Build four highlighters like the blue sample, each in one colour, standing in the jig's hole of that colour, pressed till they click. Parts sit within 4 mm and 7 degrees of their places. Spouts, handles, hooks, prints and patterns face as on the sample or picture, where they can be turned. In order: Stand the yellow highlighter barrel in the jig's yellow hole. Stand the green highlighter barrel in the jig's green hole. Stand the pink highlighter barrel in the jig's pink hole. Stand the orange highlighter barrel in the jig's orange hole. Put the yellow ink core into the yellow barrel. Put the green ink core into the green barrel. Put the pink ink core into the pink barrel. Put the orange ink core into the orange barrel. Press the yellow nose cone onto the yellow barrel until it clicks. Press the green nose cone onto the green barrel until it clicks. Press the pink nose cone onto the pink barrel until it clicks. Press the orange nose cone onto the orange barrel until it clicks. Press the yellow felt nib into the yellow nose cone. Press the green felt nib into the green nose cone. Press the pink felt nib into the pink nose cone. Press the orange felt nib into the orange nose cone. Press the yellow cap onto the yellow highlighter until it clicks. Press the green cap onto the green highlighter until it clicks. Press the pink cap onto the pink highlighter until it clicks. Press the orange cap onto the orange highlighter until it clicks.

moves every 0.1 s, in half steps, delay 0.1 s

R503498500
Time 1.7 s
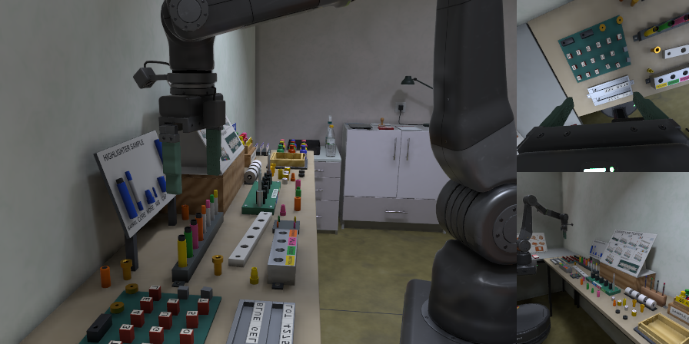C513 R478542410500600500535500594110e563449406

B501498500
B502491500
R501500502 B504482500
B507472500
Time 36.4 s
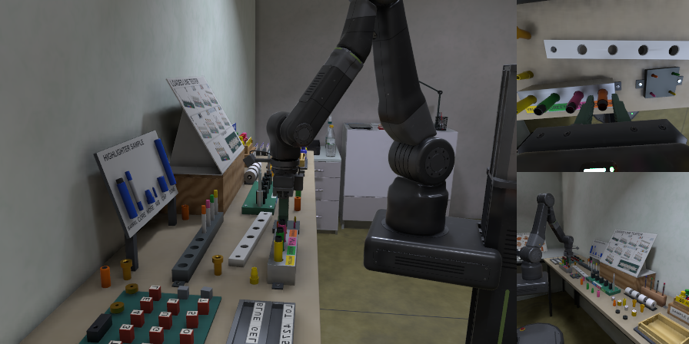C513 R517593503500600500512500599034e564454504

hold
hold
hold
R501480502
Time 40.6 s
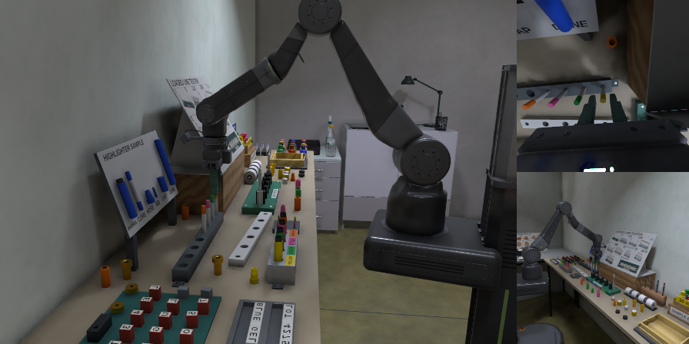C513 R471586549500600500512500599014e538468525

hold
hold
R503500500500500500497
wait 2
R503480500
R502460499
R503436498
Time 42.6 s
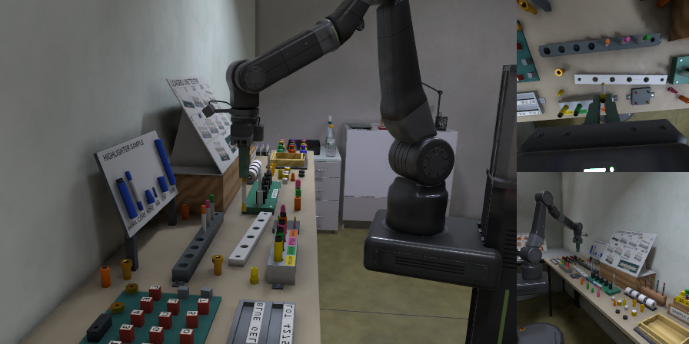C513 R494563502500600500512500599010e569452508

R549488406
R549490406
R547490407
R545490411
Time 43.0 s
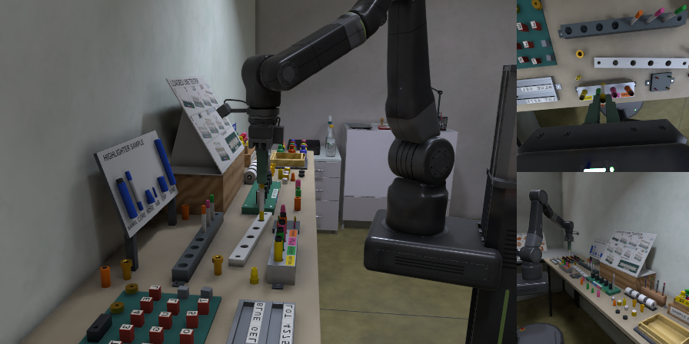C513 R506560478499600501512500599010e578450503

R541492420
R528500442
R515506468
R507506487
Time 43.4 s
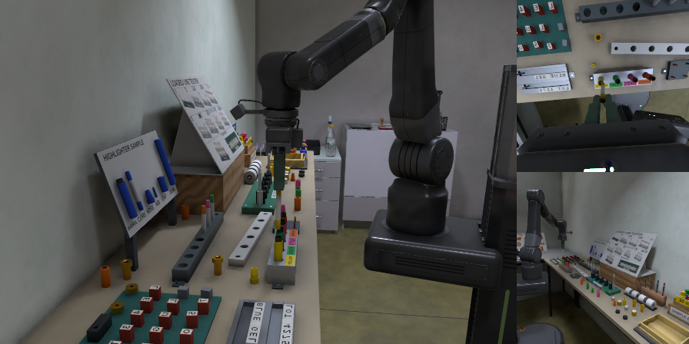C513 R512560465500600501512500599010e581449500

hold
hold
hold
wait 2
R498500504
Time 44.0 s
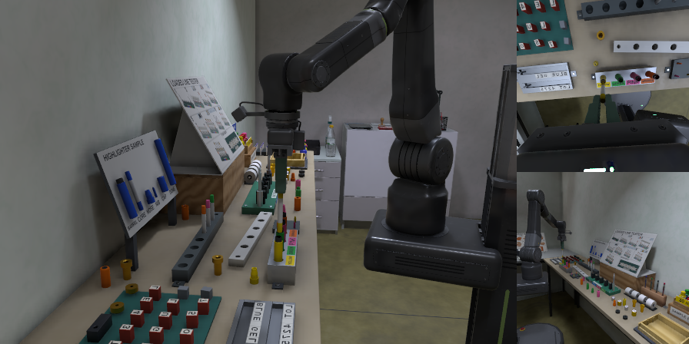C513 R513561464500600500512500599010e580450499

hold
hold
hold
R501508502
R500518500
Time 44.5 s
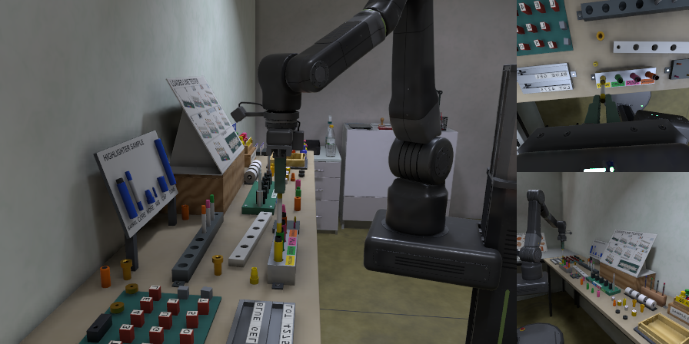C513 R512561464500600500512500599010e580450499

R498524501
R500530503
R502548503
R501566502
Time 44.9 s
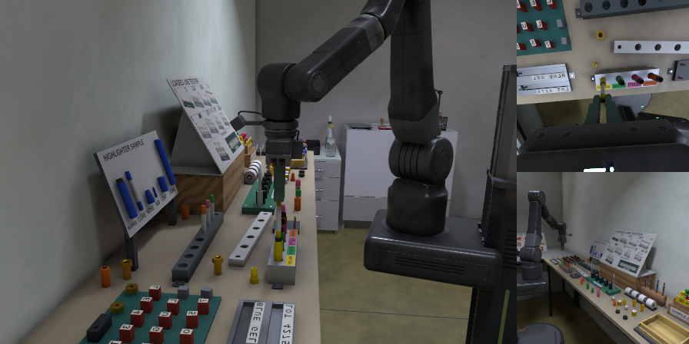C513 R512566464500600500512500599010e577451497

R501572502
R501568502
R501548502
R501528502500500500519
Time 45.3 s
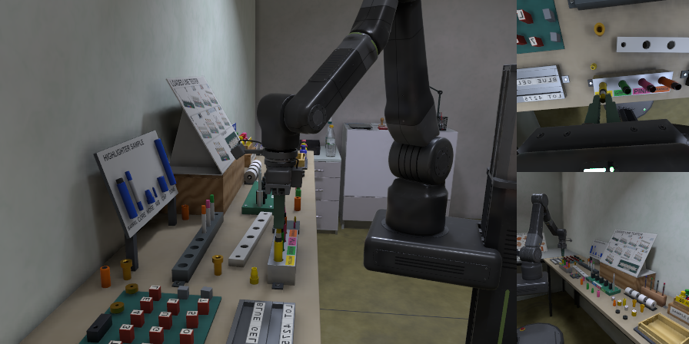C513 R512582464500600500512500599010e569455490

R502512503
hold
R501500502
hold
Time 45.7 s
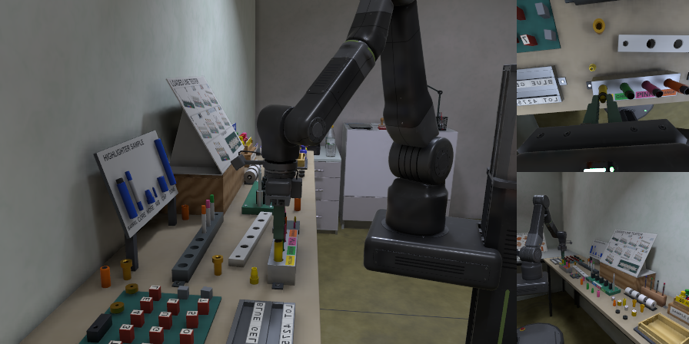C513 R512585465500600500512500599024e567456488

hold
hold
hold
R501480502
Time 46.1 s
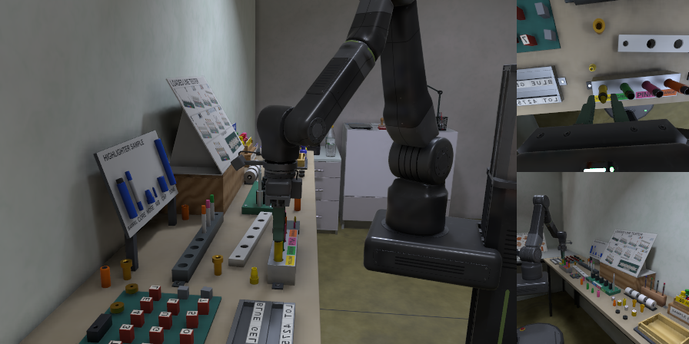C513 R512586464500600500512500599029e567456488

R498462507
R485466530
R469478552
R457490574
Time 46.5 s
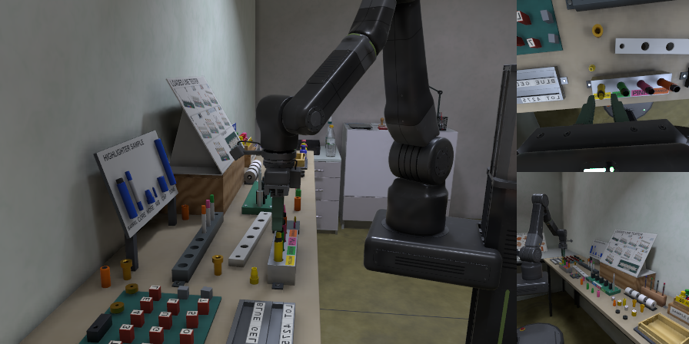C513 R511580467500600500512500599029e569454492

R448496589
R444498597
R445500599
R447500597
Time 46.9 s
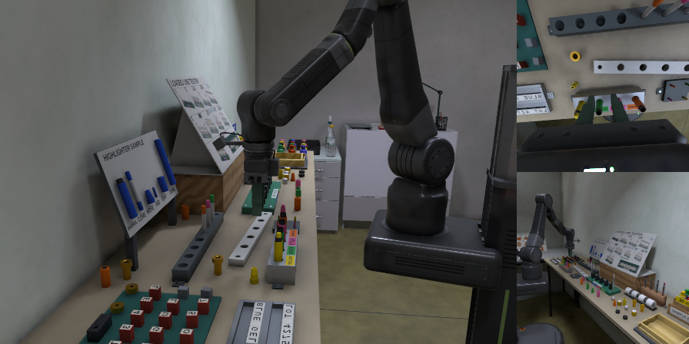C513 R499579485500600500512500599029e564455499

R444498597
R444498597
R445500596
R445500596
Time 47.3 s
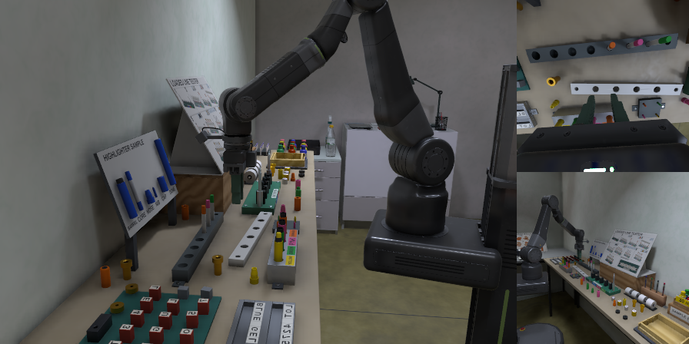C513 R487579507500600500512500599029e555457507

R445498596
R449498591
R454500581
R466502560
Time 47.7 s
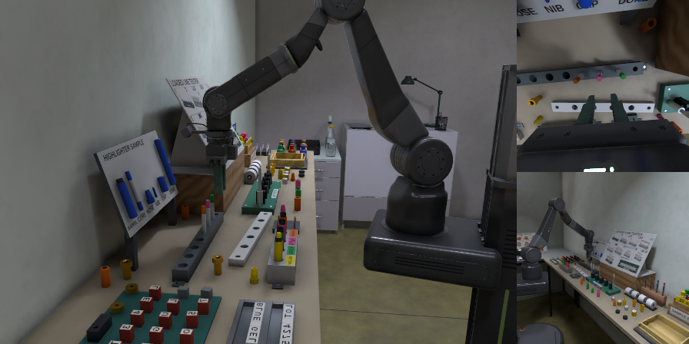C513 R475579528500600500512500599029e546462515

R480502539
R492500519
R499500506
hold
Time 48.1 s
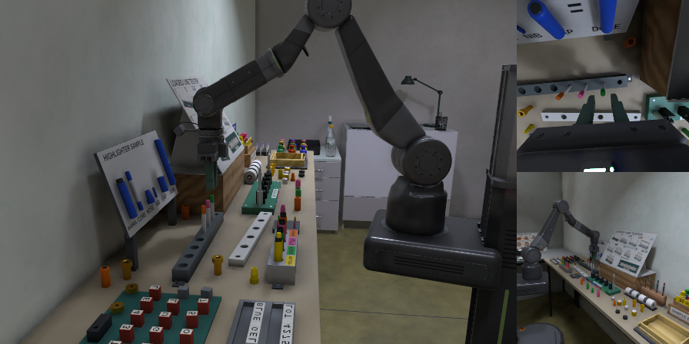C513 R469579537500600500512500599029e541465519

hold
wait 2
R502498499
R503498498
hold
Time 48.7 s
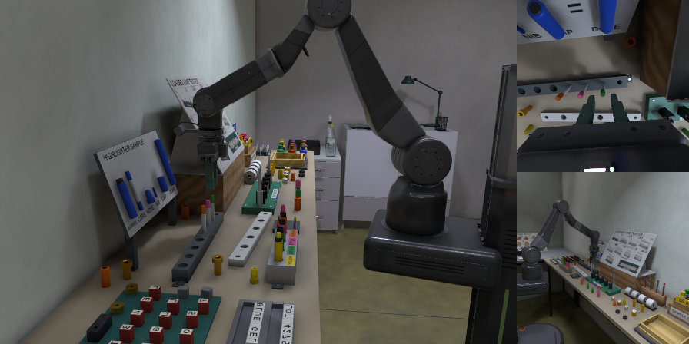C513 R469579537500600500512500599029e541465519

hold
hold
R501512502
R502526503
R504532502
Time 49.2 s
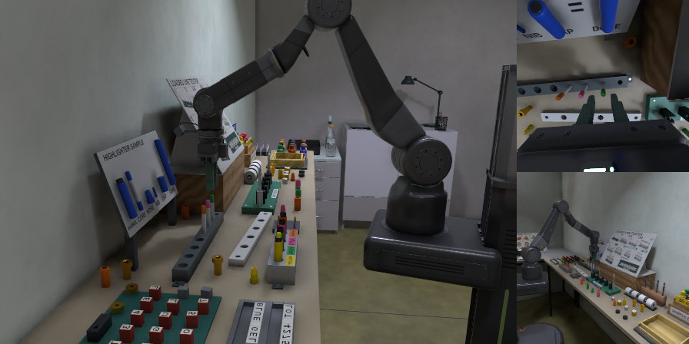C513 R469580537500600500512500599029e541465519

R503526500
R502514499
hold
hold
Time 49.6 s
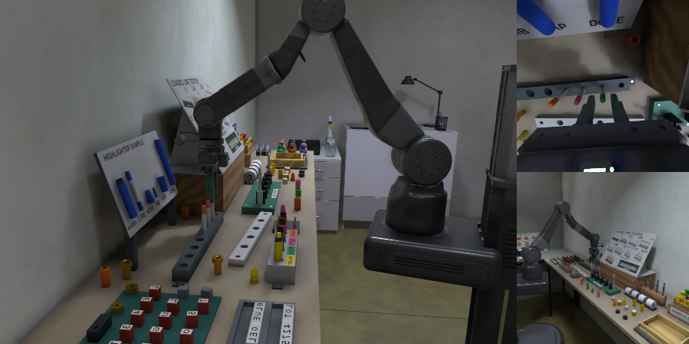C513 R469586537500600500512500599029e538467519

R503498500500500500480
hold
hold
hold
hold
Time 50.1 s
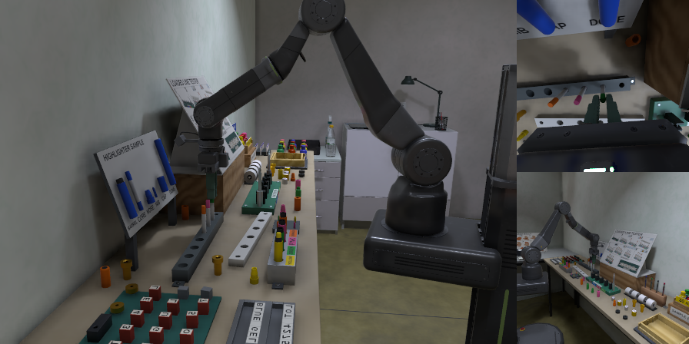C513 R469586537500600500512500599010e538467519

hold
R503480500498500501497
R503458500
R506432498
R510420490
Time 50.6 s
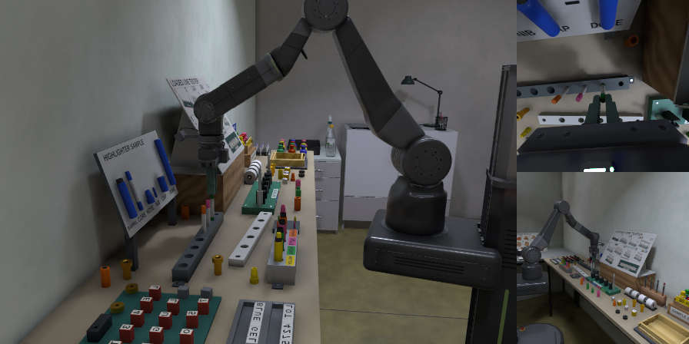C513 R469582537500600499512501599010e540466519

R527426463
R548446437
R561466422
R566480415
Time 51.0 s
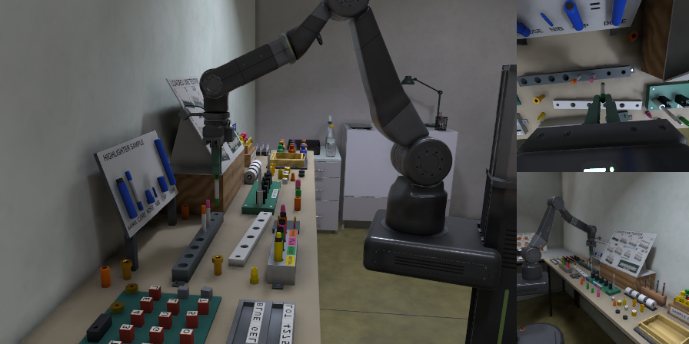C513 R477566527499600500512500599010e556456514

R566486413
R568486411500500500500
R569486413
R569486413
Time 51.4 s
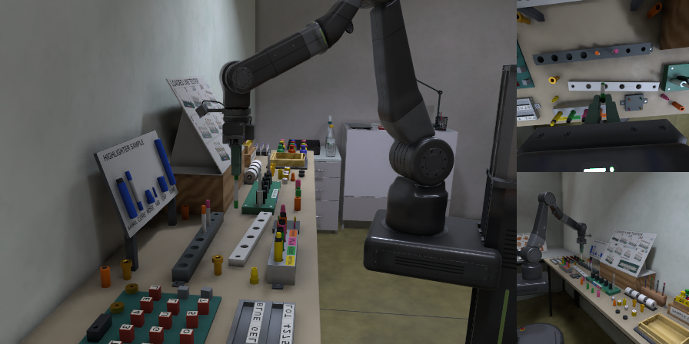C513 R489563510499600500512500599010e566452510

R566486413
R566486413
R564488417
R558490424
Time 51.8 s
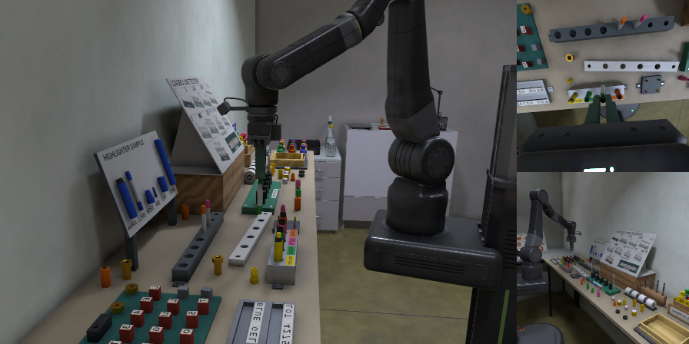C513 R504560490499600500512500599010e579449507

R542498447
R524506469
R510506487
R503502498
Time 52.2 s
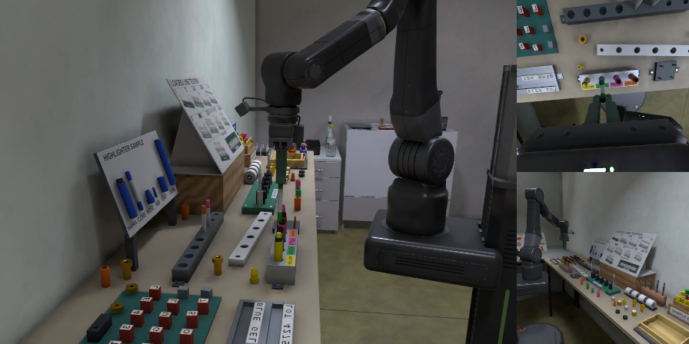C513 R514560478499600500512500599010e584448506

hold
hold
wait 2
R498500501
hold
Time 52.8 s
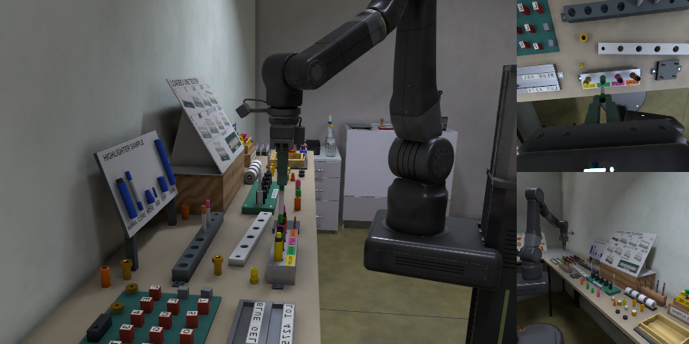C513 R514560477500600500512500599010e584448505

hold
hold
R501510502
R501520502
R501526502
